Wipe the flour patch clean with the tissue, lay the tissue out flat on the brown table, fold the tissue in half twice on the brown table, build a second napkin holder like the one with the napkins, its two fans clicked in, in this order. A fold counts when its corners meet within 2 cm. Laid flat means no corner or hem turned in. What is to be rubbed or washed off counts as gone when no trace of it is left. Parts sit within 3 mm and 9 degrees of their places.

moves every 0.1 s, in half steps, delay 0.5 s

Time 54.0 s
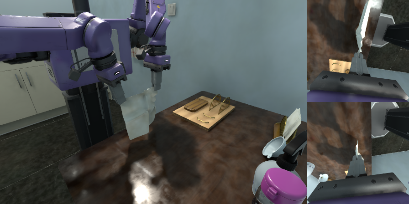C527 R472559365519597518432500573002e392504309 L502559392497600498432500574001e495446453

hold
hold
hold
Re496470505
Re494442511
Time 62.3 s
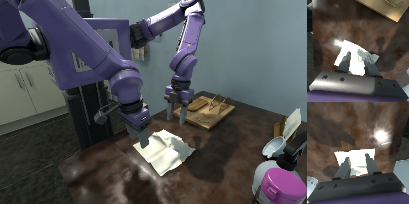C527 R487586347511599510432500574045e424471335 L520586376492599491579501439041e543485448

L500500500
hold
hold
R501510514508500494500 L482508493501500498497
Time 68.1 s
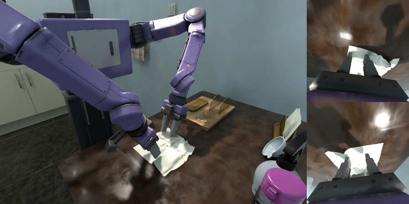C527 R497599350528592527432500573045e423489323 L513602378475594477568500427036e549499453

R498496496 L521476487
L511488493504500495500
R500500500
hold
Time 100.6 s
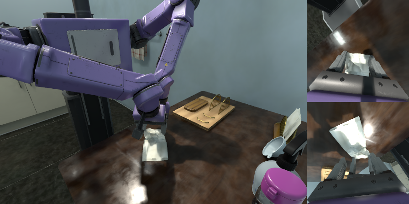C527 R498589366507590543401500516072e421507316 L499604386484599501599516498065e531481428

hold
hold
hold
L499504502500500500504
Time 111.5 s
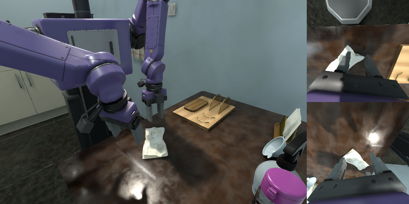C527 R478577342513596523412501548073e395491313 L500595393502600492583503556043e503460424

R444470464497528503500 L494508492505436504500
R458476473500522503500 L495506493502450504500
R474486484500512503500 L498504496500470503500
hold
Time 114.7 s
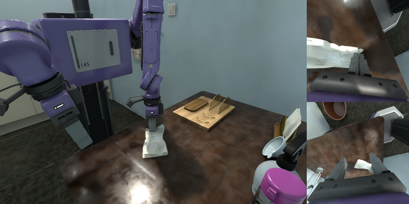C527 R454564327520597514440500580070e361491318 L497605387500600500502500600002e498470411

hold
hold
L501484493
L501464483499502502500
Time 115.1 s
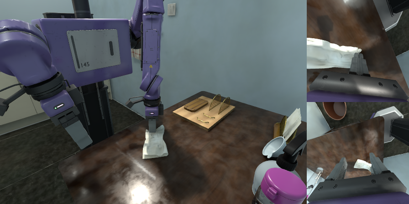C527 R454564327520597514440500580070e361491318 L497605386500600500502500600002e499470411

L501442467
L499432458
L499428445506500499500
L498430436513500500500
L500438430523500501500
L500448428528500500500
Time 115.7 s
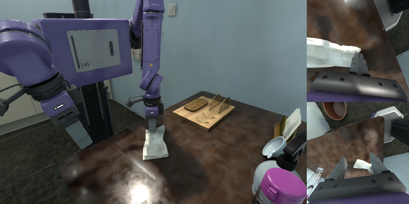C527 R454564327520597515440500580070e361491318 L497603384500600500502500600002e499469412

L498470426531500500500e501550452
L497488428531500500500e503568443
L499500450521500499500e506556455
L500502474511500499500e503532477
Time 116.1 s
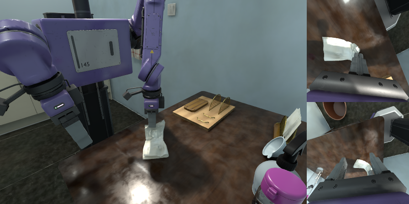C527 R454564327520597514440500580070e361491318 L497591376500600503502497600002e500464417

hold
hold
hold
hold
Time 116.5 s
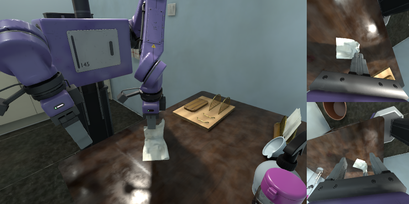C527 R454564327520597514440500580070e361491318 L497584363500598520502480598002e501471411

hold
Le525508505
L500500503e558522511
Le584538517
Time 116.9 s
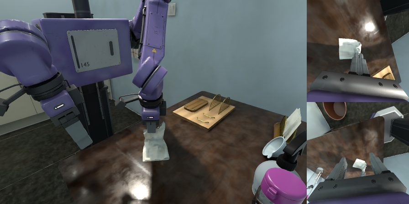C527 R454564327520597514440500580070e361491318 L497585359500597525502475597002e502476408

L502500501e593552522
Le590564522
L500500500500500500500e585576523
Le577584522
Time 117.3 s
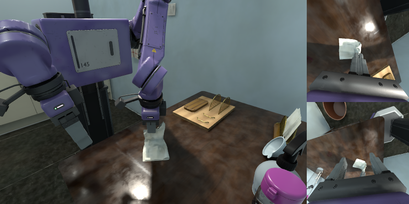C527 R454564327520597515440500580070e361491318 L497585359500597525502475597002e502476408

Le569590523
Le559596523
L503508487506500499500e526582500
L501522464517500498500e475568458
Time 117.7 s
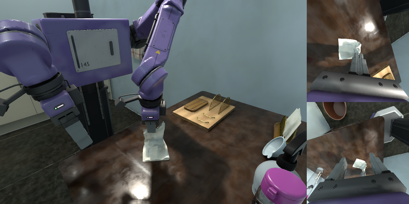C527 R454564327520597515440500580070e361491318 L497585360500597525502475597002e517484412

L499538445525500498500
L495550439528502497500
L496556445527502499500
L497556456524502499500
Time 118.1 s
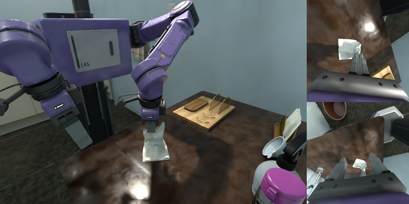C527 R454564327520597515440500580070e361491318 L497585360500597525502475597002e530499415

L498556467521500499500e397590452
L499554476517500498500
L497544485513500500500
hold
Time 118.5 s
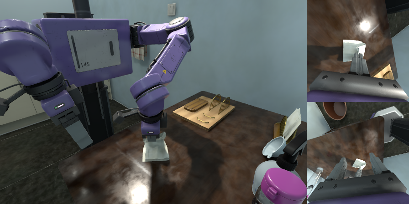C527 R454564327520597514440500580070e361491318 L497590352501593538502462593002e522511406

hold
hold
hold
L500500500
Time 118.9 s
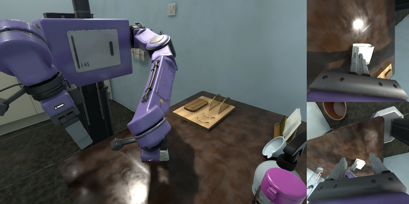C527 R454564327520597514440500580070e361491318 L497600346501586551502449586002e504525397

L500500503500500500513
L499496507
L501484506
L499468494
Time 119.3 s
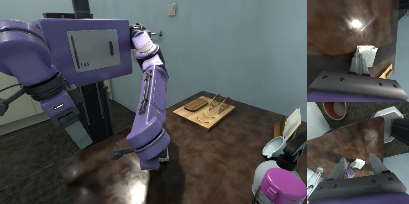C527 R454564327520597514440500580070e361491318 L497603345501585553502447585002e497530395

L500462490493502499515
L498466493482502500500
L497474503470504501500
L498478509465504502510e603434545
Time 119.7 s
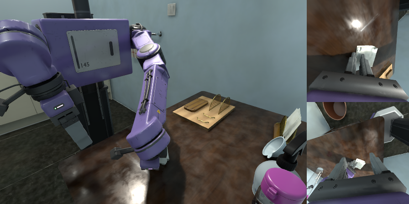C527 R454564327520597515440500580070e361491318 L497603345501585553502447585015e498530396

L495476512459504503500e601444557
L494478511463504504500
L494484508475502502500
hold
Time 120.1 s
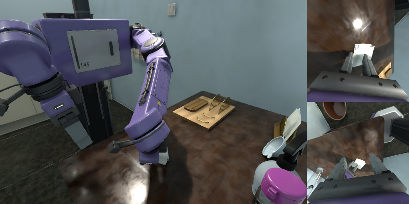C527 R454564327520597515440500580070e361491318 L496597344502587549502451587030e504524396

hold
hold
hold
L517504496494510501500
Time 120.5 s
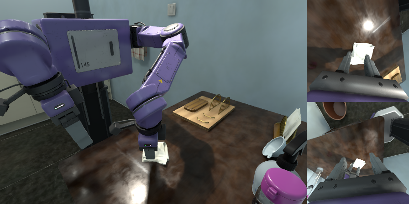C527 R454564327520597515440500580070e361491318 L496594346502596528505471596040e521513405

L532508490487518503504
L552512481481530505500
L560514477475536505500
L559514479476534504500e540522536
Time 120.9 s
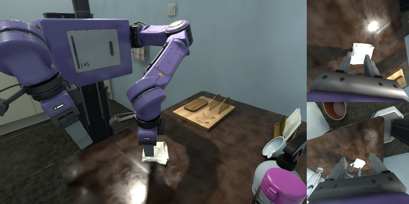C527 R454564327520597515440500580070e361491318 L495593346501597524506476597040e524512407

L547512484479528503500
L529506490
L514504496494508501500
hold
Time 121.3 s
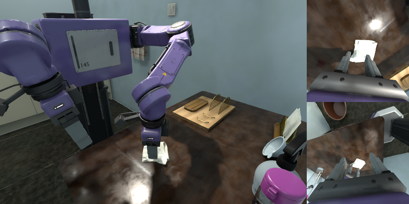C527 R454564327520597515440500580070e361491318 L500594344502598518515482597044e526513409

hold
hold
L503512500493506502497
L508524499488512505500
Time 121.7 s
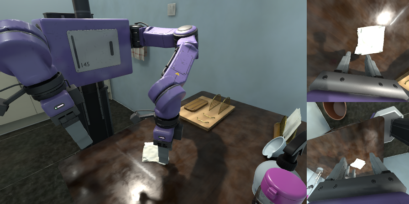C527 R454564327520597515440500580070e361491318 L509596341501600505532495595044e532516415

L508536499488512505500
L506538499492508504500
L502536501
L500532500e499524502
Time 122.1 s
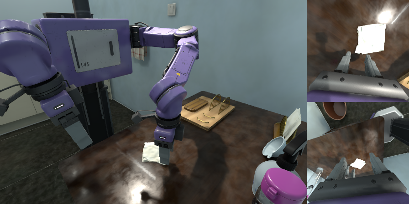C527 R454564327520597515440500580070e361491318 L509596341501600504533495594044e532516415

L499522502
L500512500500500500492
L502504504
L502502507499500502489
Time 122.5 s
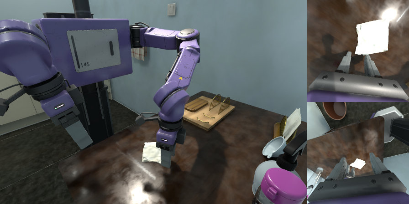C527 R454564327520597515440500580070e361491318 L510601341499600498539502592041e534519418

L504502508
L505502509497500500493
L505502509497500500500
L505502509497500500496
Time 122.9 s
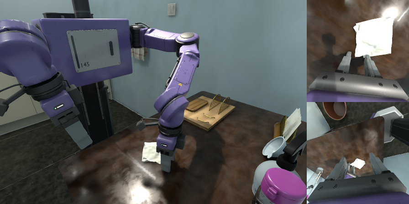C527 R454564327520597515440500580070e361491318 L510605341499600498539503592037e534522418

L504502508496500502500
L504502508
hold
hold
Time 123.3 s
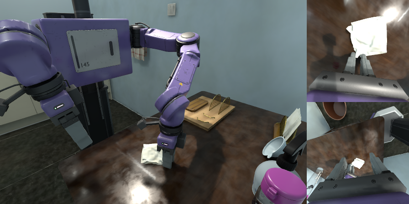C527 R454564327520597515440500580070e361491318 L511605342498600497539503592019e535522419

hold
hold
L498502496503500500509
L498496493504500498514
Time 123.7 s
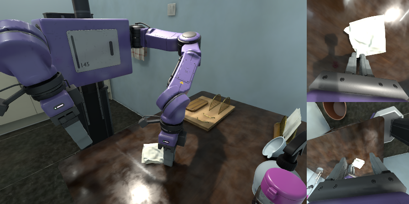C527 R454564327520597515440500580070e361491318 L511605343498600495539506592015e537522421

L496480492
L491460495501500498513
L474444507504496498500e500466497
L456440518504490498508e501464498
L448446525507488498500
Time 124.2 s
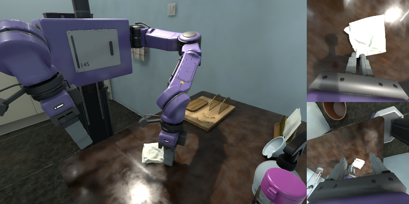C527 R454564327520597515440500580070e361491318 L511605343498600495539506592024e537522421

L451460525506490499500
L468476517
hold
hold
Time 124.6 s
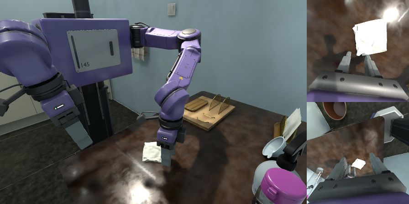C527 R454564327520597515440500580070e361491318 L510600343499600497539503592042e536518420

hold
L500500503500516500500
L498502509500532500496
L497506513500552500500e508518509
